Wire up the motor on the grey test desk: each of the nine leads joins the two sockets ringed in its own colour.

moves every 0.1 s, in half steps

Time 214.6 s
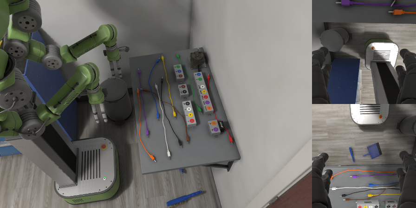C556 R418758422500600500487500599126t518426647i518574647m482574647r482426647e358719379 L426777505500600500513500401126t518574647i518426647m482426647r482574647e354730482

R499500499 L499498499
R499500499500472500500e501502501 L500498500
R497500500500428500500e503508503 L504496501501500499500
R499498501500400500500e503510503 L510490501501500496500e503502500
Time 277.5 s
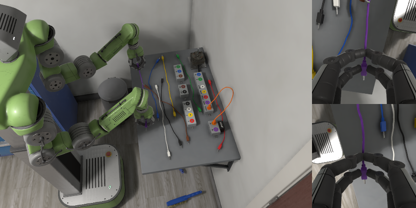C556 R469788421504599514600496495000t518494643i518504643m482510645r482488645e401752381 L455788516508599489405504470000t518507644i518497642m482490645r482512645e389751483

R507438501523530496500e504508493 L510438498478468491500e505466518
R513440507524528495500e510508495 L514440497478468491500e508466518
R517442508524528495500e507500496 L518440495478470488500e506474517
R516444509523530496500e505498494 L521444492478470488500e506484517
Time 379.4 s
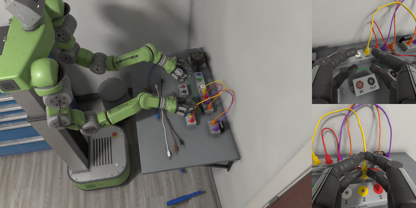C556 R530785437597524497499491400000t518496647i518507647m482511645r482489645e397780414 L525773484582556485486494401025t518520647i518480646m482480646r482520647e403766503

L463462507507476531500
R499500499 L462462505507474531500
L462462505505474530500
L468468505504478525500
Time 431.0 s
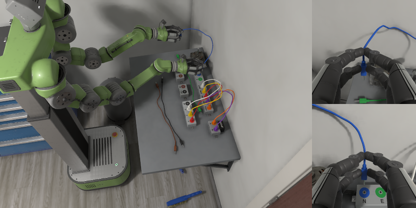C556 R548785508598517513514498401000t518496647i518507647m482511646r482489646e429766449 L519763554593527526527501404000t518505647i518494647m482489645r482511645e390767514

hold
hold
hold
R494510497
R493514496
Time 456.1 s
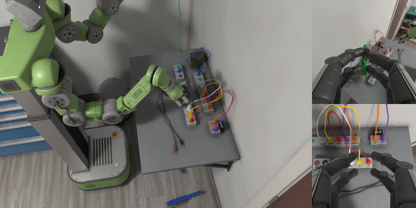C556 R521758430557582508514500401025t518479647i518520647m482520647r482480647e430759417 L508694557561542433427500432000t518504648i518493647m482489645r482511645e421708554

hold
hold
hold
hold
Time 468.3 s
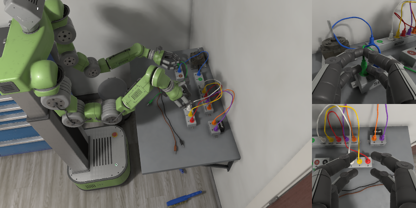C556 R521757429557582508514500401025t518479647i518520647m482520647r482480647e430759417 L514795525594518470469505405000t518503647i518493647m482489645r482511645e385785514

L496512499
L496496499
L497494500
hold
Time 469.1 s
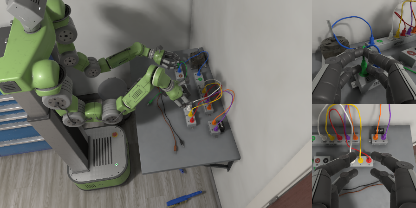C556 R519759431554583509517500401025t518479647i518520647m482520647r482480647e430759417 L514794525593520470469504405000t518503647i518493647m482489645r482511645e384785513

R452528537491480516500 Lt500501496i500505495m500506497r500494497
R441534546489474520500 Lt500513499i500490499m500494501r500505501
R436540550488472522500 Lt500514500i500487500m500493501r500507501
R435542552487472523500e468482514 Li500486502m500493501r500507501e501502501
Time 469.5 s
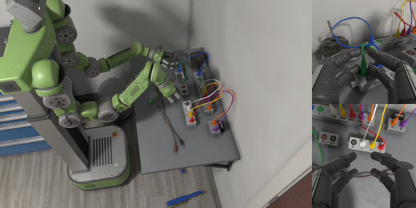C556 R507767441540591510535495406025t518479647i518520647m482520647r482480647e424759420 L514794525593521470469504405015t518516646i518485646m482484646r482516646e384785513

R435540552488472524500e464470512 L496496502i500493502r500504501e503504500
R435540552489472523500 L489492503i500498501m500499500r500501500
R435542552489472523500 L476482508i500501500
R436542550489472523500 L468468514t500502500i500499500m500499500r500501500
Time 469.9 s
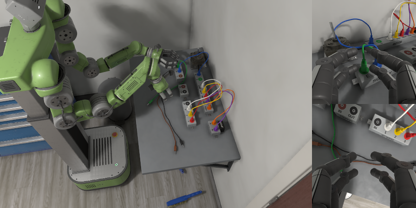C556 R492777453522597508555494417025t518479647i518520647m482520647r482480647e417755422 L511792526593521470469504405022t518519647i518481647m482481647r482518646e382785513

R435544549489472523500 L467454521500496506500
R435548549489472523500 L470448524500492514500i500499500
R439550547488472522500 L481450523501486523500r500501500
R443554543489474520500 L489456520501482528500
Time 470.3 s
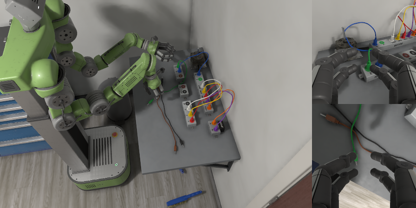C556 R478787463505600502572498430025t518479647i518520647m482520647r482480647e413753426 L505782531592532478476501403025t518520647i518480647m482480647r482520647e381783513

R461552529495484514500 L495458520501480531500
R478546515499494507500 L498460520501480531500
R490526505 L499460521501480531500
R496508499500500500500 L499460521501480531500
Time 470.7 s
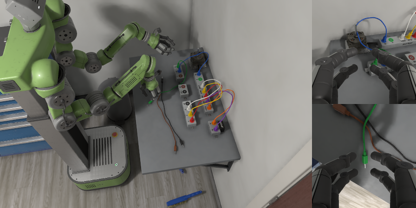C556 R474795467500600500575500434025t518479647i518520647m482520647r482480647e412756427 L505774537584553491491498400025t518520647i518480647m482480647r482520647e388777515

L501460523501480531500
L504460523501480531500
L502460524500480533500
L502462521501480531500
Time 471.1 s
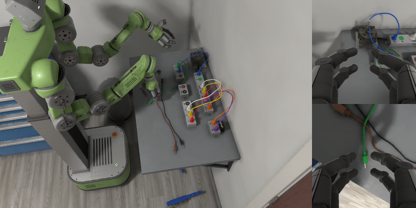C556 R474795467500600500575500434025t518479647i518520647m482520647r482480647e412756427 L505766543570571503506498400025t518520647i518480647m482480647r482520647e400767519

L502470518501484525500
L499478513502488518500
L497486506502494510500
hold
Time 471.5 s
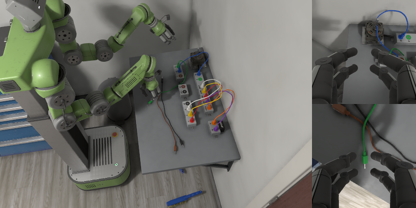C556 R474795466500600500575500434025t518479647i518520647m482520647r482480647e412756427 L505763545561579508514500401025t518520647i518480647m482480647r482520647e408759520

hold
hold
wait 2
R504522504500486500500 Le494490497
R509544511500474500500
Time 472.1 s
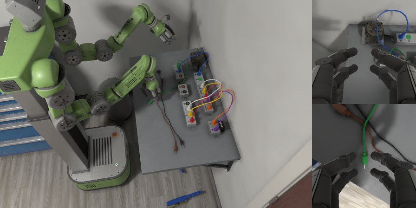C556 R475797467500600500578500437025t518479647i518520647m482520647r482480647e412757428 L505763545561579508514500401025t518520647i518480647m482480647r482520647e408758520

R507548510500478500500
R502540504501488499500t500503500i500497500m500497500r500503500
R499530499t500504499i500496499m500496499r500504499
R497520497t500508497i500490497m500490497r500510497
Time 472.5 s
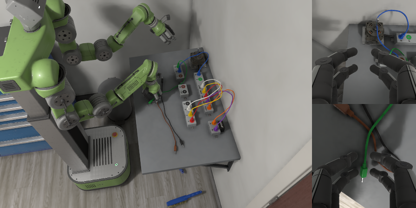C556 R476806468500600500584500446021t518482647i518518646m482518647r482482647e413763428 L505763545561579508514500401025t518520647i518480647m482480647r482520647e407757520

R497510497t500501500i500499500m500499500r500501500
hold
Rr500497501
Rt500502501i500499501m500499501r500501501
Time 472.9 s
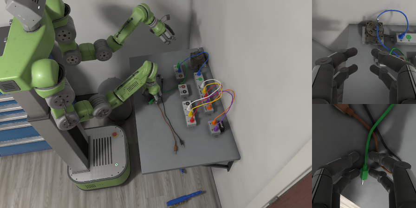C556 R476808468500600500584500446017t518484647i518516646m482516646r482484646e412764428 L505763545561579508514500401025t518520647i518480647m482480647r482520647e407757520

Rt500505500i500496500m500496500r500504500
Rt500506500m500495500
Rt500506500i500495500m500495500r500505500
Rt500505500i500496500m500499500r500501500
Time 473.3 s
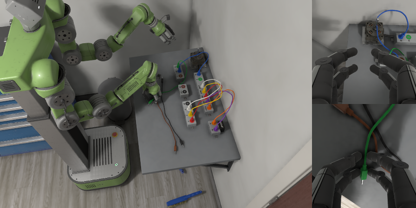C556 R476808468500600500584500446007t518490647i518513646m482513647r482486647e412764428 L505763545561579508514500401025t518520647i518480647m482480647r482520647e407757520

Rt500506500i500495500m500501500
Rt500506500i500495500
Rt500506500i500495500
R499502499t500507499i500493499
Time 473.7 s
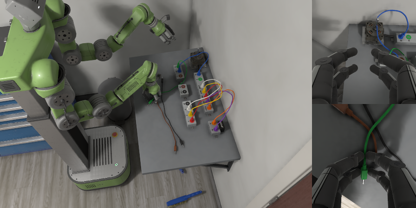C556 R476807468500600500584500446001t518494648i518511648m482515647r482486647e412764428 L505763545561579508514500401025t518520647i518480647m482480647r482520647e407757520

Ri500492499
Rt500512494i500484493m500486495r500513495
Rt500521488i500472484m500474487r500526487
R499502499t500528482i500463475m500466480r500534480
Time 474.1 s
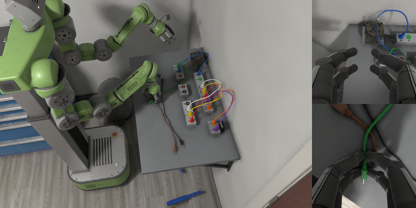C556 R476807468500600501584500446000t518494648i518510648m482512646r482489646e413764428 L505763545561579508514500401025t518520647i518480647m482480647r482520647e407757520

R499496499i500463476r500532481
R500488500
R500474503
R500466503
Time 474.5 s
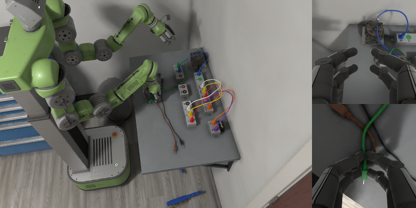C556 R476805469500600500584500446000t519495648i518509648m482512646r482490646e413762428 L505763545561579508514500401025t518520647i518480647m482480647r482520647e407757520

R501466501
R501468501
R501480501
hold
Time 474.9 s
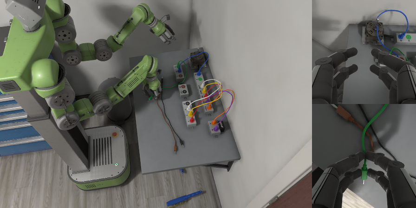C556 R477799469500600500584500446000t519495648i518509648m482512646r482490646e414758429 L505763545561579508514500401025t518520647i518480647m482480647r482520647e407757520

R499498499
hold
R497496497
R499484499503502497500
R503468503505504491500
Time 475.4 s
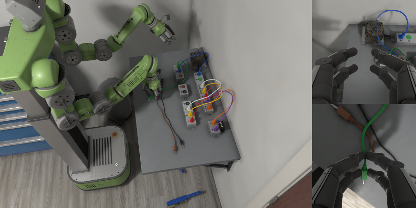C556 R477798470501600501584500446000t519495648i518509648m482512646r482490646e414758429 L505763545561579508514500401025t518520647i518480647m482480647r482520647e407757520

R517448514511508483500
R532436524518512475500
R543434533519514471500
R548440537520514470500e506496508 Le501502501
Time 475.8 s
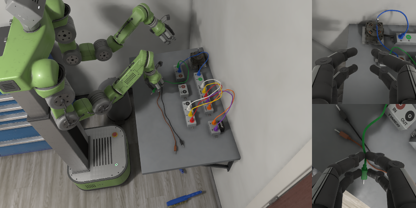C556 R484785475518598511578493438000t519495648i518509648m482512646r482490646e414757430 L505763545561579508514500401025t518520647i518480647m482480647r482520647e407757520

R549444538520514470500
R551446539522514468500
R551450539522514468500
R554452539522514468500
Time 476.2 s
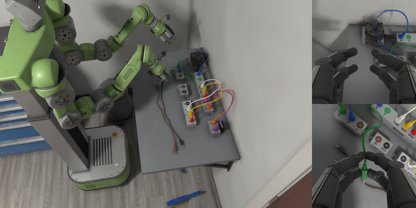C556 R496774484541589522569486429000t519495648i518509648m482512646r482490646e416758432 L505763545561579508514500401025t518520647i518480647m482480647r482520647e407758520

R559456536522514468500
R563462532522514468500
R566468529522514468500
R570474528522514468500
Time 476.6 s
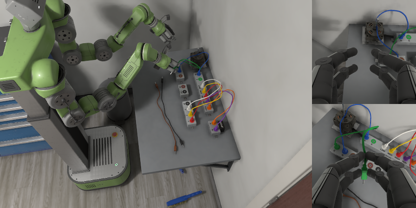C556 R510765492562573529557484420000t519495648i518509648m482512646r482489646e419760435 L505763545561579508514500401025t518520647i518480647m482480647r482520647e407758520

R573484522522514468500
R575492516522514468500
R578500510520514467500
R578510508520514467500
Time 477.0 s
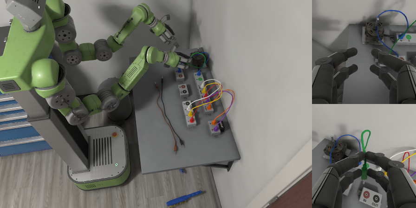C556 R528762497579552531545485412000t519495648i518510648m482512646r482489646e422763437 L505763545561579508514500401025t518520647i518480647m482480647r482520647e407758520

R577522506522516468500
R572536505522516468500
R559554501522514468500
R544570500520514470500
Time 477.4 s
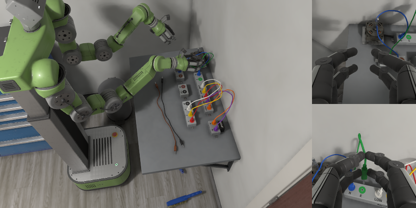C556 R544768498592528528532491406000t519495648i518510648m482512646r482489646e424768438 L505763545561579508514500401025t518520647i518480647m482480647r482520647e407758520

R526576502514508480500
R510574504
R501558499503500497500
R498536496
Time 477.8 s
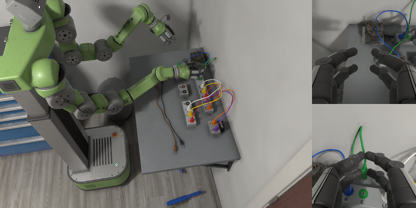C556 R548783499595518526527494404000t519495648i518509648m482512646r482490646e425772438 L505763545561579508514500401025t518520647i518480647m482480647r482520647e407758520

R498514496
hold
hold
R494514497
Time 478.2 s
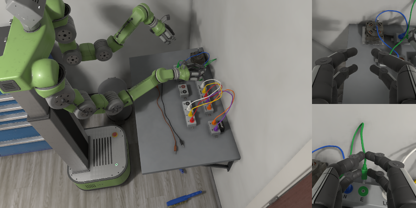C556 R548785498595517526527494404000t519495648i518509648m482512646r482490646e425772438 L505763545561579508514500401025t518520647i518480647m482480647r482520647e407758520

R490526496
R493526496
R497518497
R497512497
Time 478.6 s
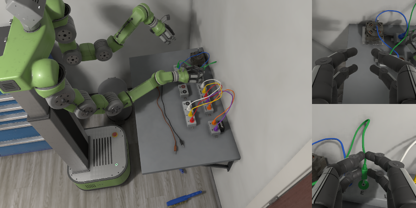C556 R547790498595518526527494404000t519495648i518509648m482512646r482490646e424774438 L505763545561579508514500401025t518520647i518480647m482480647r482520647e407758520

R497508497
R497506497
R497504497
R490504496
